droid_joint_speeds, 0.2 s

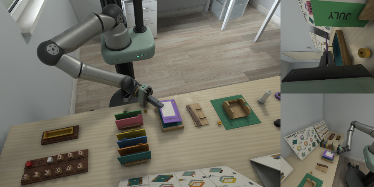R joints -133 -82 -138 135 -52 -60 -144, 490 157 67, 75 65 -8, 1 -13 -99, 3. Torso joints 532. Base. Camera 911 45 717, -62 4 -78, 15 99 -8

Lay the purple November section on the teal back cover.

[-0.05, 0.02, -0.03, -0.02, 0.05, 0.02, -0.09, 1.00, 0.000, 0.000, 0.000, 0.00]
